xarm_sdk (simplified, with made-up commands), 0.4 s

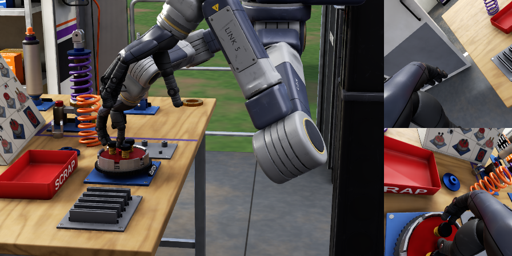R 503 -112 87, 0 0 -100, 82 -57 1, 30, tips 12 25 124, 24 69 125, 7 69 125, -10 40 62, -21 39 56. L 305 369 328, 0 0 -100, -100 0 0, 96, tips 15 12 123, 21 -106 124, 4 -106 125, -13 -107 122, -28 -104 102. Base. Camera 61 1433 603, 14 -95 -29, -99 -15 -1
right.set_servo_cartesian([503.2, -112.3, 87.4, 179.6, 0.1, 55.5])
right.set_gripper_position(262)
right.move_thumb(12.3, 24.6, 123.9)
right.move_index(24.1, 68.9, 125.1)
right.move_middle(6.6, 69.5, 125.1)
right.move_ring(-9.7, 39.9, 61.9)
right.move_little(-21.3, 39.5, 55.5)
left.set_servo_cartesian([304.8, 369.4, 327.9, 179.8, -0.2, -90.0])
left.set_gripper_position(850)
left.move_thumb(15.0, 12.0, 123.1)
left.move_index(21.1, -105.7, 124.2)
left.move_middle(4.0, -106.2, 125.3)
left.move_ring(-12.5, -106.9, 121.5)
left.move_little(-28.1, -104.4, 102.2)
base.move(0.0, 0.0, 0.0)

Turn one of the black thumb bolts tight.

right.set_servo_cartesian([502.6, -113.4, 87.3, 180.0, 0.1, 84.9])
right.set_gripper_position(30)
right.move_thumb(15.2, 32.9, 123.9)
right.move_index(23.6, 60.9, 125.2)
right.move_middle(6.6, 60.9, 125.2)
right.move_ring(-9.7, 39.8, 66.3)
right.move_little(-21.4, 39.5, 59.5)
left.set_servo_cartesian([304.7, 369.1, 328.2, 179.9, -0.1, -90.0])
base.move(0.0, -0.1, 0.0)
